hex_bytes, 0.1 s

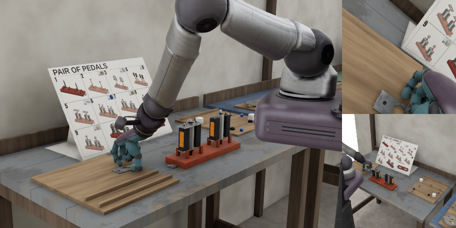R -119 455 1188, 0 100 0, -69 0 72, 26, tips 16 19 106, 17 76 107, 6 44 74, -10 40 66, -21 39 60. Base. Camera 1261, 0 24 97, 100 -1 0

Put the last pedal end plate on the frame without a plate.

800800800800800800BB5800800800800800800800800800800800800800800800800800800
